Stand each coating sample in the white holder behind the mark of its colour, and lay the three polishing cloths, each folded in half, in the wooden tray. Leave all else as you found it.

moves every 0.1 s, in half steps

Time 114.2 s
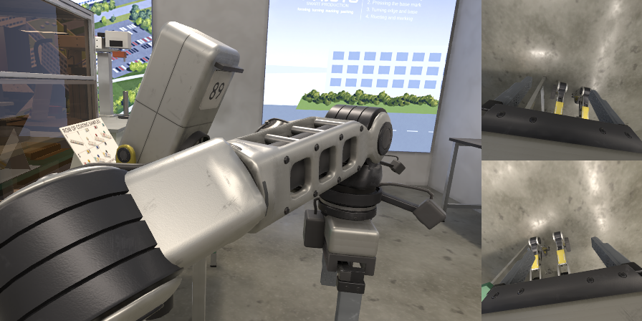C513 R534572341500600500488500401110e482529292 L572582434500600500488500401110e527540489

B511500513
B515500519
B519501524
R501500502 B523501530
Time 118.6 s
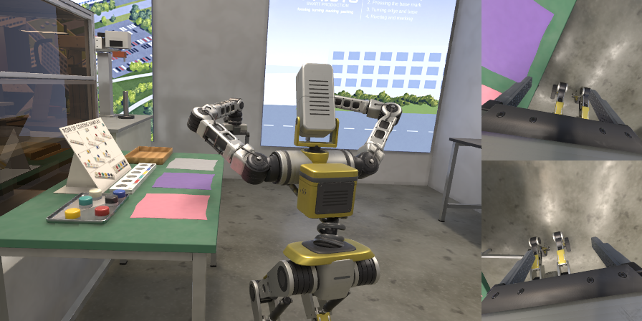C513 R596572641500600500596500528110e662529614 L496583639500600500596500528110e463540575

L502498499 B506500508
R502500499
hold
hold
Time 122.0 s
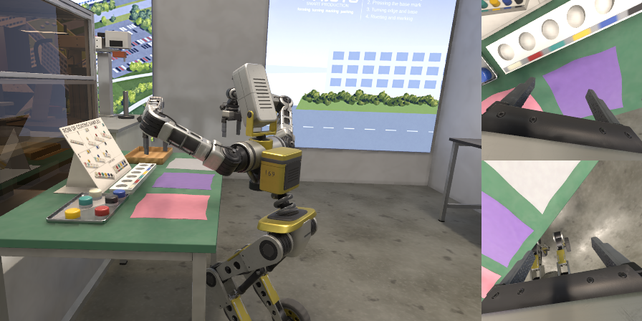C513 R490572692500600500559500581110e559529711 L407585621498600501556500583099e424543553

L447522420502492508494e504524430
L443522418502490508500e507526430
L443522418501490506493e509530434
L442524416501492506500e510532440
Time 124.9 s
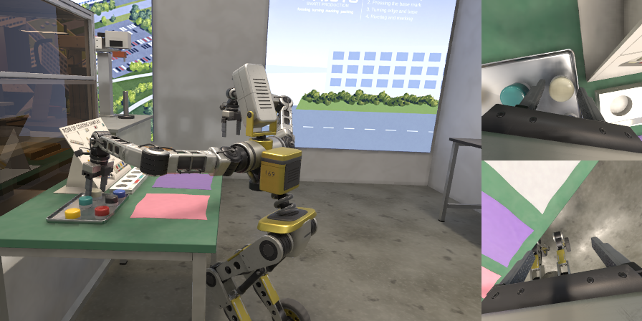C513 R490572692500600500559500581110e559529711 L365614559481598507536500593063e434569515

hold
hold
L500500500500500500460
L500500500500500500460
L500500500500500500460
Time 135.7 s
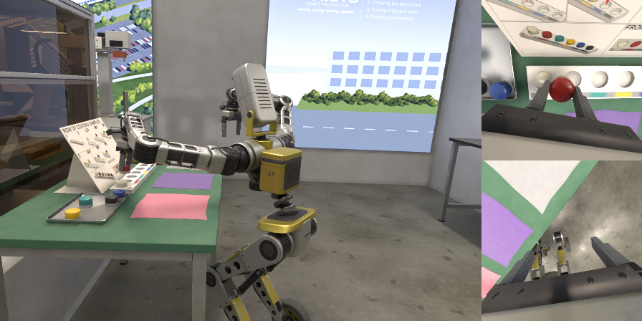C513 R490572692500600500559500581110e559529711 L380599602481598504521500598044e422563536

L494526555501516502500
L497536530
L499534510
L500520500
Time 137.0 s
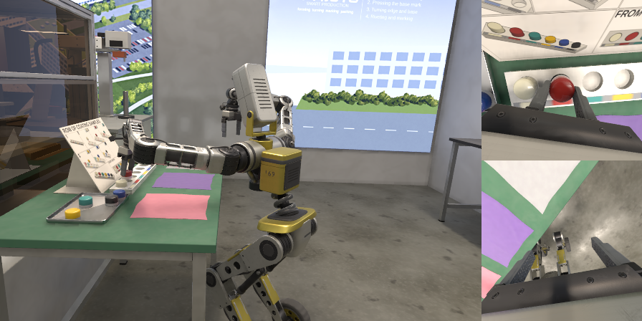C513 R490572692500600500559500581110e559529711 L379607608481598505526500597044e420566541

L502504499
L501512497
L499518498
L500520500
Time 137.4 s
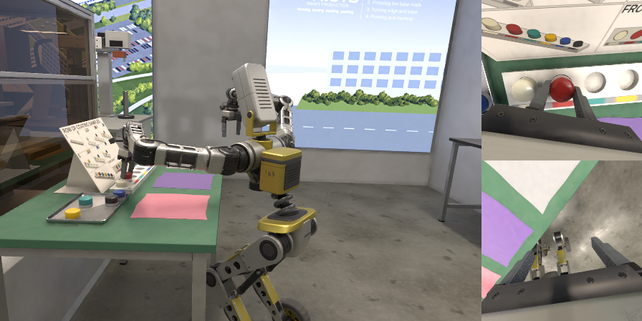C513 R490572692500600500559500581110e559529711 L379610607481598505526500597044e420567540

L500520500
L500514500
L500508500
hold
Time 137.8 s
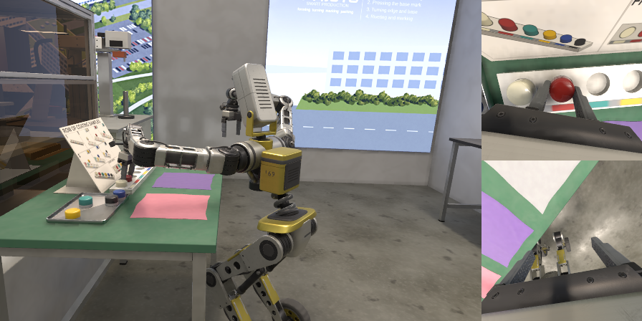C513 R490572692500600500559500581110e559529711 L379613607481598505526500597044e420568540

L500500500500502500515
hold
L500500500500500500500
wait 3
L501496502
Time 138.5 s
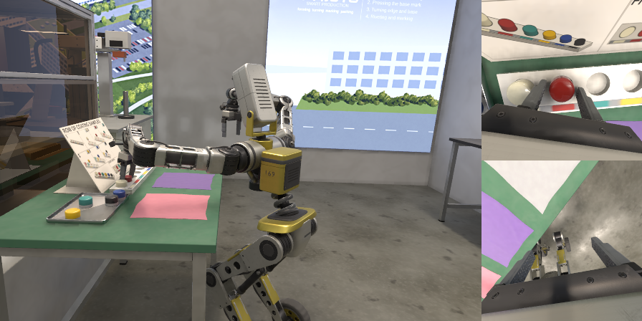C513 R490572692500600500559500581110e559529711 L379612607481598505526500597059e420568540

L500488500
L501470497
L500456493500498500500e503478501
L495452477500494500500
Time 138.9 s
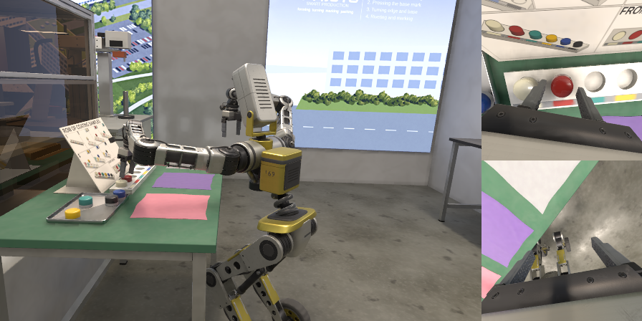C513 R490572692500600500559500581110e559529711 L379607607481598505526500597059e420566540

L490458457500490500500
L486476431500484500500
L484492412499480498500
L480500402499478498500
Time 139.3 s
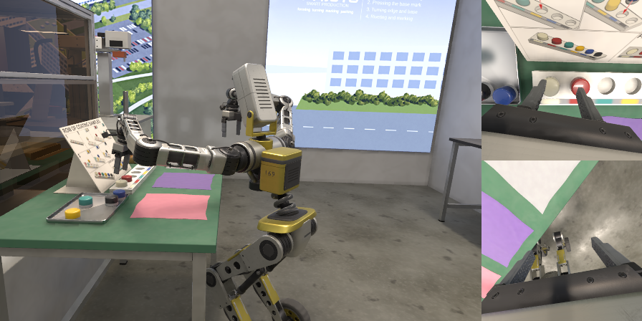C513 R490572692500600500559500581110e559529711 L376601593481598503515500599059e424565532

L479502400500478500500
L481502399500478500500
L481502399500476500500
L481502399500476500500
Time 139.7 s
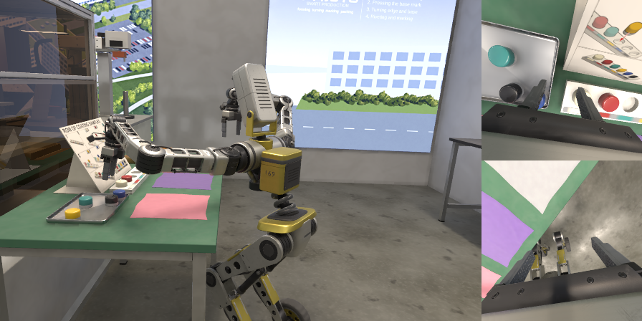C513 R490572692500600500559500581110e559529711 L372601570481598500497499600059e430569520

L481504399498478501503
L479504400498478501500
L480502402500478500500
L483500414500480500500
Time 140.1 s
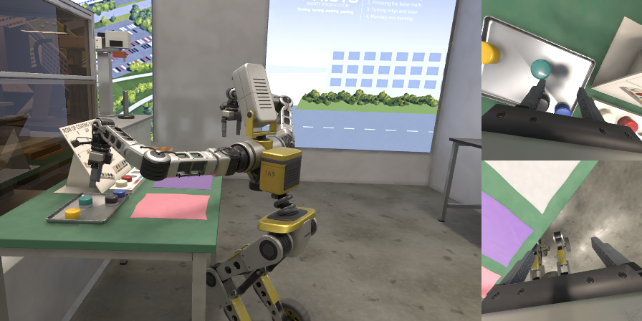C513 R490572692500600500559500581110e559529711 L368602551481598497482500598062e435572513

L488502430498484501500
L492502456498490501500
L494500478
L499500494500498500500
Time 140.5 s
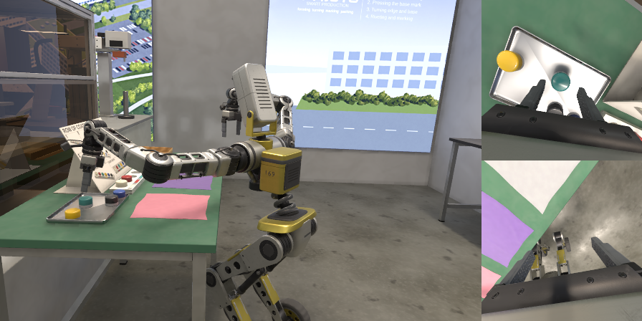C513 R490572692500600500559500581110e559529711 L366602538481598495472500596062e437573511

hold
L500500500
hold
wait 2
L500504500
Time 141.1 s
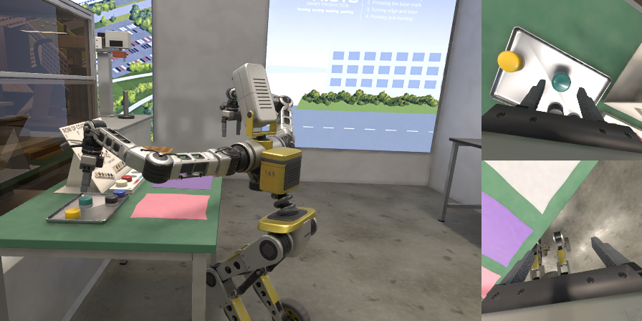C513 R490572692500600500559500581110e559529711 L366602537481598495472500596062e437573511

L498510501
L498526501
L498540501
L497546499
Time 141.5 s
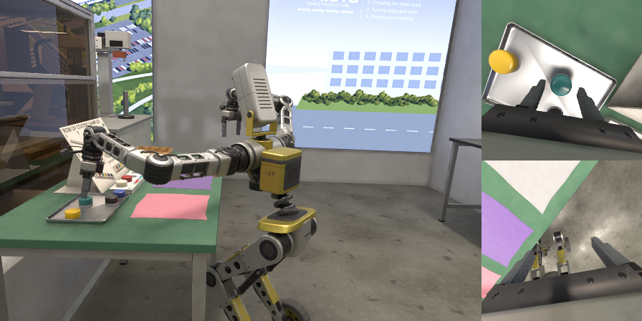C513 R490572692500600500559500581110e559529711 L365607538481598495472500596062e438574510

L498542501
L500528500
L500514500
L500506500
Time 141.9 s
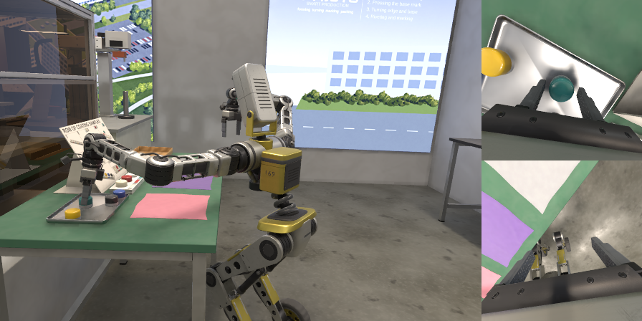C513 R490572692500600500559500581110e559529711 L365614538481598495472500596062e439575509

hold
hold
hold
L500500500500500500460
L500500500500500500460
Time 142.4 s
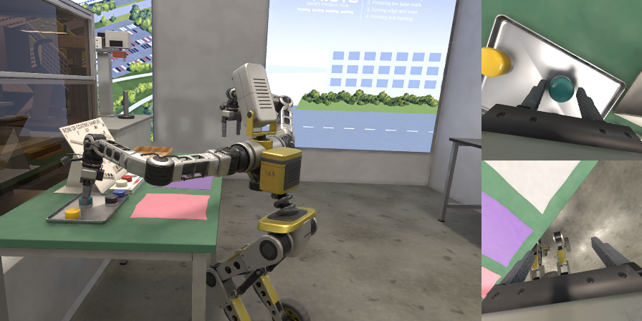C513 R490572692500600500559500581110e559529711 L365614538481598495472500596059e439575509

L500500500500500500460
L500500500500500500490
L500496500500500500490
L500492500500500500490
L500478500
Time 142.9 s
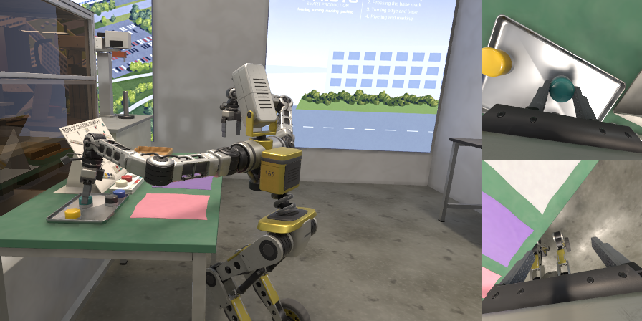C513 R490572692500600500559500581110e559529711 L365614538481598495472500596043e439575509

L500458500
L501440506
L503436517500504500500e486480516
L505446539500510500500e484480519
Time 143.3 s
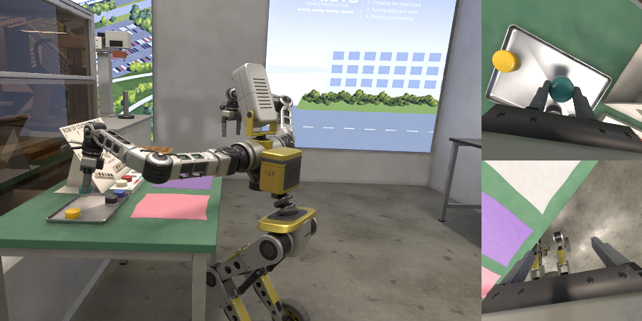C513 R490572692500600500559500581110e559529711 L366602539481598495473500596043e437572511

L509468565499514498500e481484523
L513486586499518498500e479486527
L516494598500522500500
L516498603500524500500
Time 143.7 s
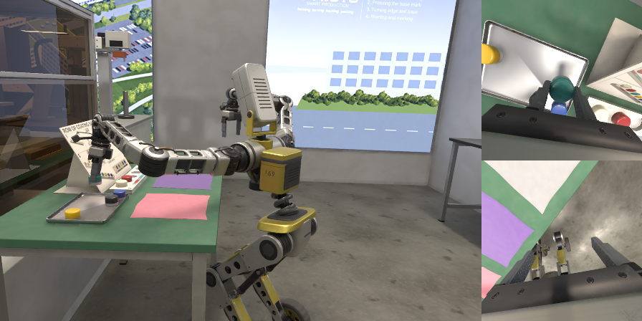C513 R490572692500600500559500581110e559529711 L368598557481598497486500599043e432569517

L517500604502524499500
L516498603502524499500
L516500603500524500500
L516500603500524500500e472482554
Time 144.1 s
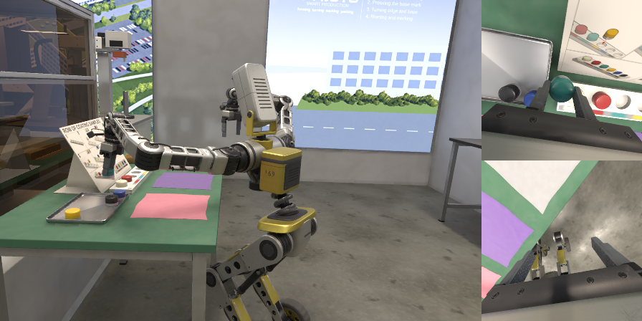C513 R490572692500600500559500581110e559529711 L371598580481598501505500600043e426566527

L517498604500524500500e476478557
L516498603500524500500
L516498603501524502500
L516500603503522501500
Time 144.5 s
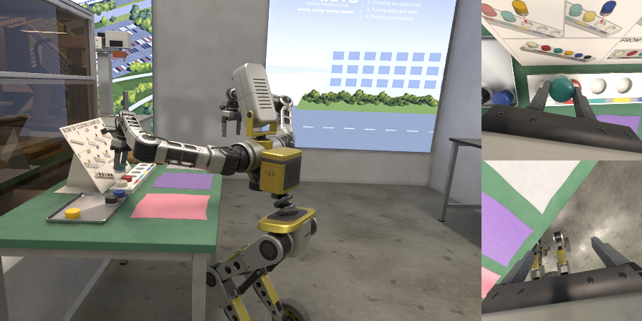C513 R490572692500600500559500581110e559529711 L375598602481598504523500597043e421563540

L518500602501522502500
L514506592501522502500
L511516575501518502500
L507528550500512500500e496500533
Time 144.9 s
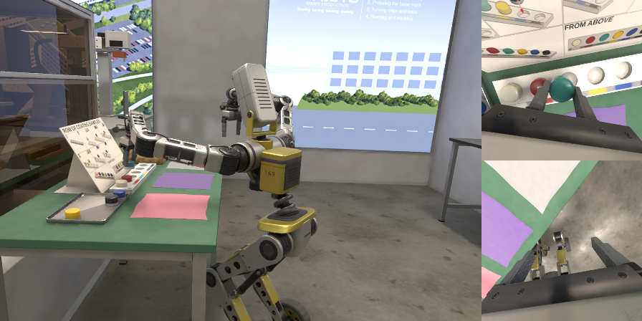C513 R490572692500600500559500581110e559529711 L378600623482598507538500593043e417562555

L504536526
L501532509
L501520502
L500506500
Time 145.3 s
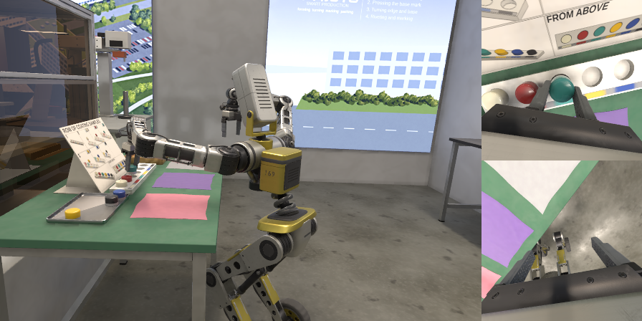C513 R490572692500600500559500581110e559529711 L378606626482598508540500592043e417564557

hold
L499500498
hold
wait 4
L502500499
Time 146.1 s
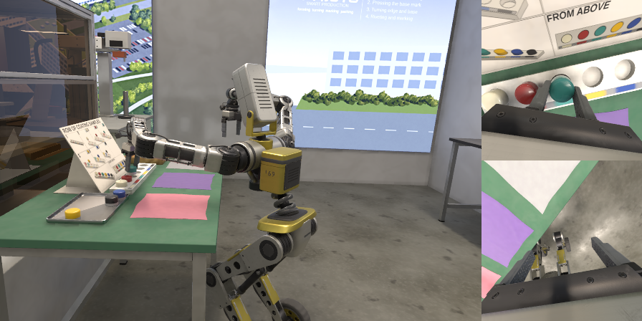C513 R490572692500600500559500581110e559529711 L378606626482598508540500592043e417564557

L502504499
L500512500
L500518500
L500520500
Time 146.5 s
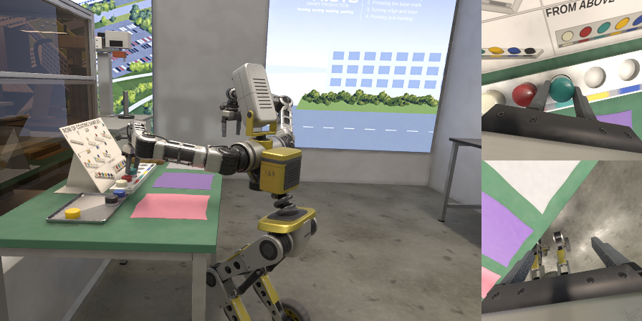C513 R490572692500600500559500581110e559529711 L379610626482598507540500592043e417565556

L501520502
L501516502
L500508500
L500502500
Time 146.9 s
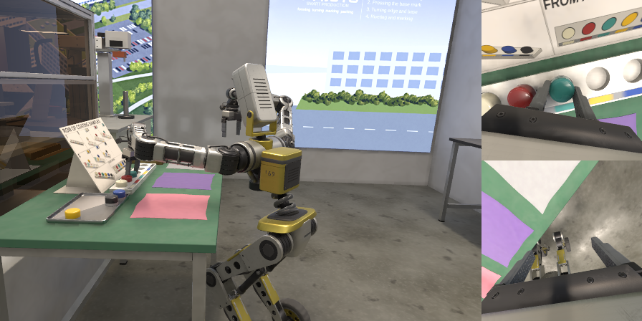C513 R490572692500600500559500581110e559529711 L378613626482598507540500592043e417567556

L500500500501502502515
hold
L500500500500500500500
hold
hold
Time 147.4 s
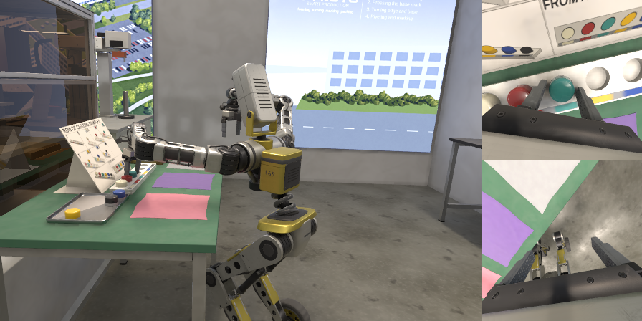C513 R490572692500600500559500581110e559529711 L379613626481598508540500592058e417567556

hold
L500496500
L500488500
L501470497
L500454493500498500500
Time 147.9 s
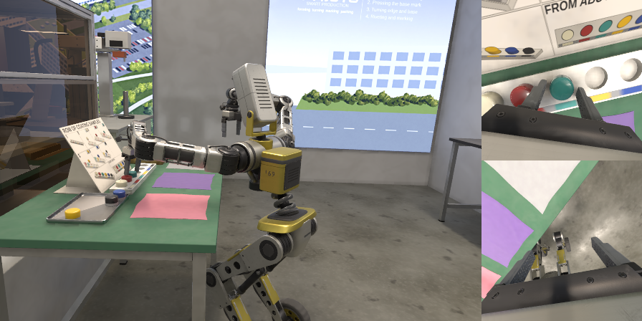C513 R490572692500600500559500581110e559529711 L378611626481598508540500592058e417565556

L499450475499494498500
L497458453499490498500
L493476427502484499500
L490492407502478499500e515500428
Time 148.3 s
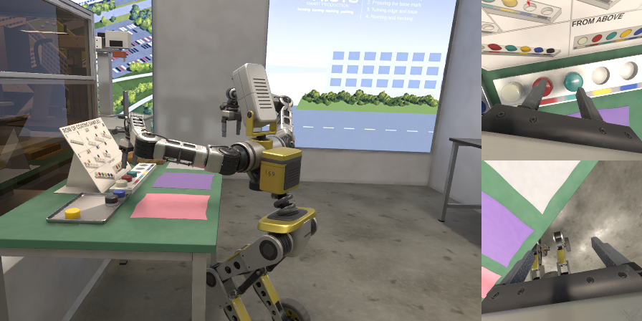C513 R490572692500600500559500581110e559529711 L378601616481598507533500594058e418563549

L491500398499476498500
L491502398499476498500
L490502396499476498500
L490502396499476498500
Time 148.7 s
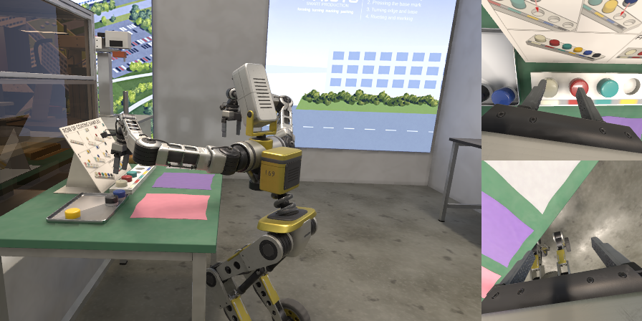C513 R490572692500600500559500581110e559529711 L376601593482598503515499599058e423565532

L490500396499476498500
L490500396499476498500
L490502396499476498500
L492502395498476501503
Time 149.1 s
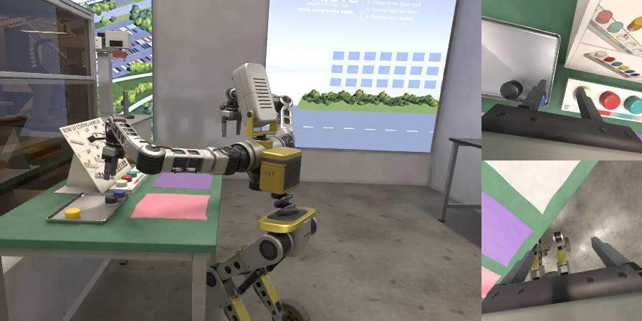C513 R490572692500600500559500581110e559529711 L374601573482598500499499600058e430569520

L491502398498476501500
L491500398500476500500
L490502396500476500500
L490502396498476501500
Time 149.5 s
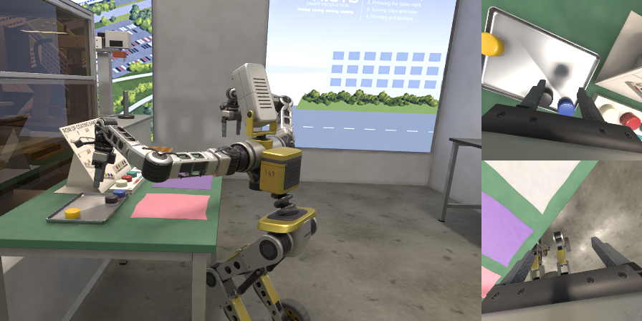C513 R490572692500600500559500581110e559529711 L372601547482598497478499598061e438572511

L490502396498476501500
L490500396498476501500
L492500395498476501500
L492502399498476501500
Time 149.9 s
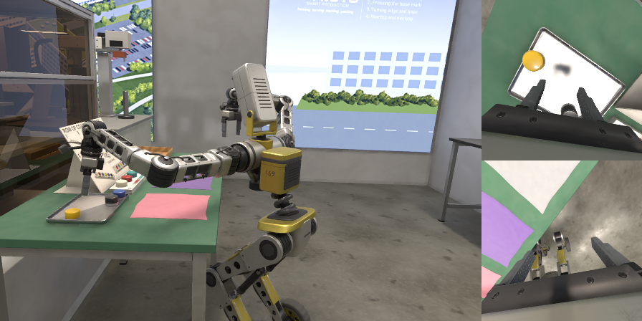C513 R490572692500600500559500581110e559529711 L370601524483598493461500592061e443575506

L492502411498480501500
L493500427499484503500
L495500454499490503500
L498502478498494501500
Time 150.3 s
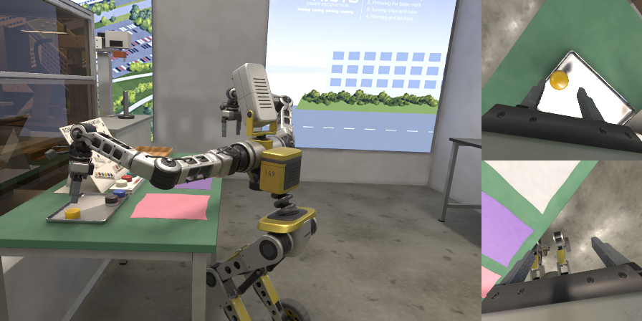C513 R490572692500600500559500581110e559529711 L369602508483598491450499587061e445575504

L498500492
hold
hold
hold
hold
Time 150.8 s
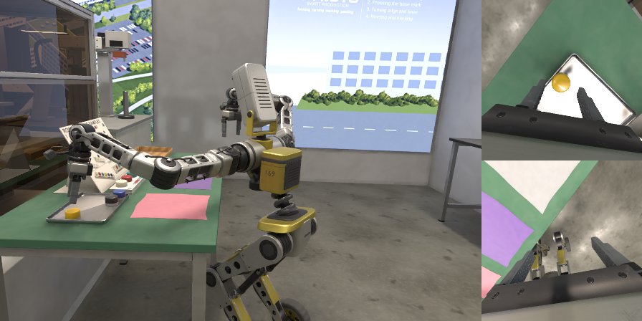C513 R490572692500600500559500581110e559529711 L369602507483598490449500586061e445575504

L501504502
L501512502
L500528500
L500540500
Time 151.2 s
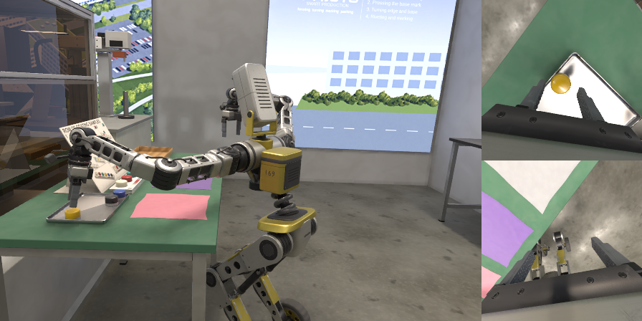C513 R490572692500600500559500581110e559529711 L369606507483598490449500586061e445575504

L500546500
L500542500
L500528500
L500514500
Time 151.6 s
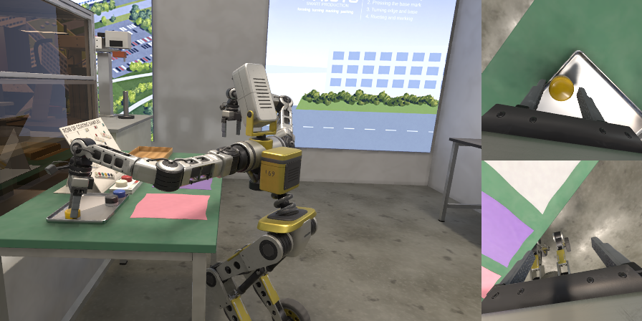C513 R490572692500600500559500581110e559529711 L369613507483598490449500586061e448576502

L500506500
hold
hold
L500500500500500500460
L500500500500500500460
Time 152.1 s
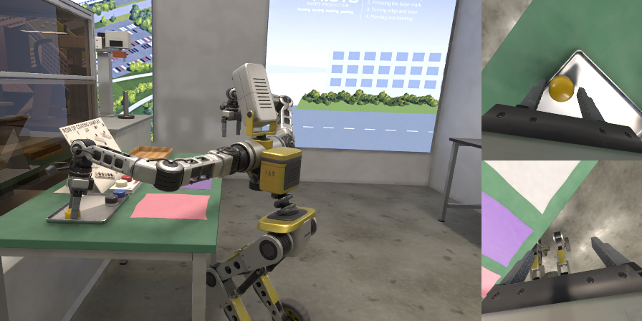C513 R490572692500600500559500581110e559529711 L369614507483598490449500586057e448576502

L500500500500500500460
L500500500500500500490
L500500500500500500490
L500496500500500500490
L500488500
L500466500
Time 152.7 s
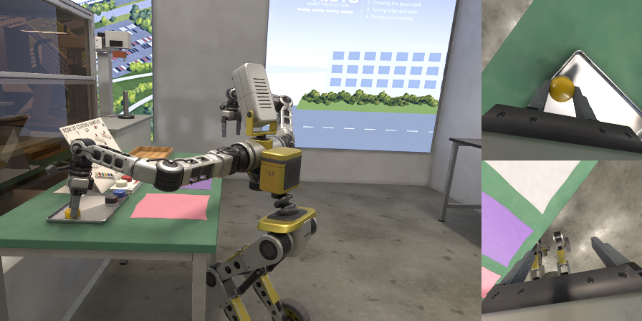C513 R490572692500600500559500581110e559529711 L369613507483598490449500586043e448576502

L499446503
L501436513500502500500
L502438527500506500500
L505456553501512497500
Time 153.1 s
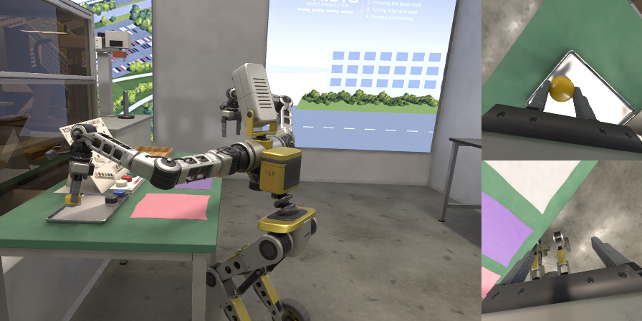C513 R490572692500600500559500581110e559529711 L369601510482598490451500587043e444575504

L504478580501518497500
L505492596499520498500
L507498604499522498500
L508498605502524499500
